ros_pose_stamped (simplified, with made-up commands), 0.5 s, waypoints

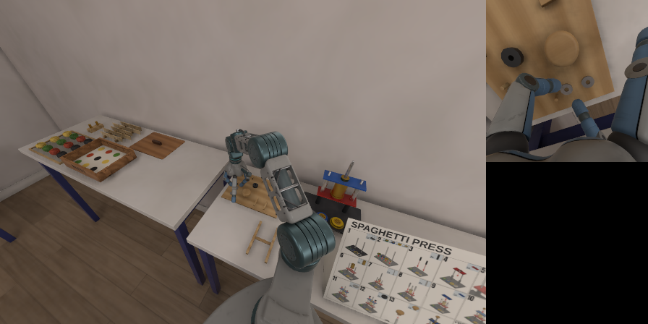R 647 -118 43, -1 1 -100, 48 88 0, 33, tips 0 -26 157, 124 0 138, 0 26 157, -124 0 138. Base. Camera 16 128 761, 70 -32 -64, -41 -91 0
pose: {position: {x: 0.6466, y: -0.1176, z: 0.0434}, orientation: {x: -0.245, y: -0.969, z: -0.001, w: 0.006}}
gripper: {position: 0.0327}
thumb: {thumb_x: 0.0000, thumb_y: -0.0261, thumb_z: 0.1572}
index: {index_x: 0.1238, index_y: 0.0000, index_z: 0.1382}
middle: {middle_x: 0.0000, middle_y: 0.0257, middle_z: 0.1572}
ring: {ring_x: -0.1238, ring_y: 0.0000, ring_z: 0.1382}
base: {forward: 0.0000, left: 0.0000, turn_left: 0.000}

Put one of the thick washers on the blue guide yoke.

pose: {position: {x: 0.6510, y: -0.1174, z: 0.0258}, orientation: {x: -0.246, y: -0.969, z: -0.007, w: 0.030}}
gripper: {position: 0.0332}
thumb: {thumb_x: 0.0000, thumb_y: -0.0259, thumb_z: 0.1571}
index: {index_x: 0.1235, index_y: 0.0000, index_z: 0.1387}
middle: {middle_x: 0.0000, middle_y: 0.0261, middle_z: 0.1573}
ring: {ring_x: -0.1231, ring_y: 0.0000, ring_z: 0.1385}
